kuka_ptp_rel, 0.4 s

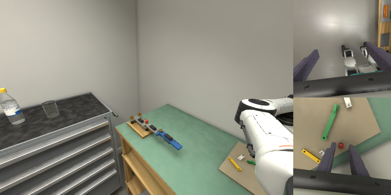R joints 77 62 102 47 94 86 -160, 91 -810 68, 0 1 -100, 77 -64 0, 34. L joints 125 39 -99 102 -60 98 -117, 409 163 319, 0 0 -100, 0 -100 0, 128. Torso joints 409. Base. Head -40 25. Camera 140 -59 561, 70 -58 -42, -64 -77 0

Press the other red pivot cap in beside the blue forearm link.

R: PTP_REL {A1 -3.60, A2 2.62, A3 5.58, A4 -4.32, A5 -1.16, A6 -2.32, A7 0.44}
L: PTP_REL {A1 0.06, A2 0.02, A3 0.03, A4 0.12, A5 0.03, A6 -0.01, A7 0.10}
